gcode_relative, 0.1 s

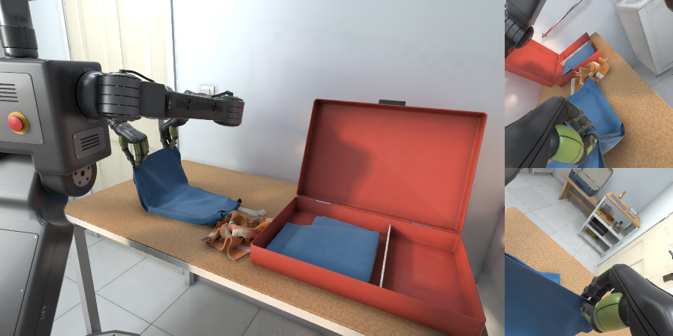R 519 -117 172, -1 -3 -100, 23 97 -3, 0, tips 18 44 122, 23 59 126, 4 57 126, -12 50 122, -27 52 110. L 307 -77 172, -1 -7 -100, 20 98 -7, 0, tips 17 -46 121, 19 -60 126, 4 -54 125, -13 -51 122, -28 -53 109. Base. Camera -595 -616 501, 94 13 -33, 15 -99 4

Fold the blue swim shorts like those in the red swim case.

T1 G91 G1 X-1.9 Y-6.9 Z13.7 A0.4 B-0.1 C0.0 S0.0
T1 M100 (thumb) 0.4 1.1 -0.2
T2 G91 G1 X-1.3 Y-7.2 Z14.1 A0.4 B-0.2 C0.0 S0.0
